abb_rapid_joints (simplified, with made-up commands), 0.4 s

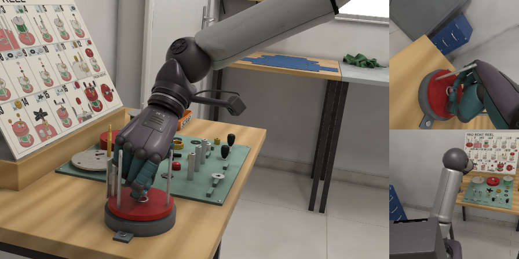R joints 34 37 18 85 38 55 -120, 599 -74 33, 24 0 -97, 28 96 7, 4, tips 17 33 106, 18 58 108, 6 45 63, -10 43 56, -22 42 51. Torso joints 521. Base. Camera 588 554 339, -10 -95 -29, -99 8 8
MoveAbsJ [34.2,37.4,18.3,85.3,38.4,55.3,-119.6], v10, fine, tool0;
g_MoveTo 3.5;
Set_thumb [17.4,33.2,106.3];
Set_index [18.2,58.4,108.2];
Set_middle [6.3,45.0,62.9];
Set_ring [-10.1,43.0,56.0];
Set_little [-21.8,41.7,51.0];
Set_torso [520.8];
Set_base [0.0,0.0,0.0];

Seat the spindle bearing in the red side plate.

MoveAbsJ [34.1,38.1,18.5,85.5,38.5,54.5,-120.2], v20, fine, tool0;
g_MoveTo 0.0;
Set_thumb [17.3,37.8,103.8];
Set_index [19.3,51.4,104.6];
Set_middle [6.3,45.0,63.0];
Set_ring [-10.2,43.3,55.8];
Set_little [-21.1,40.9,51.6];
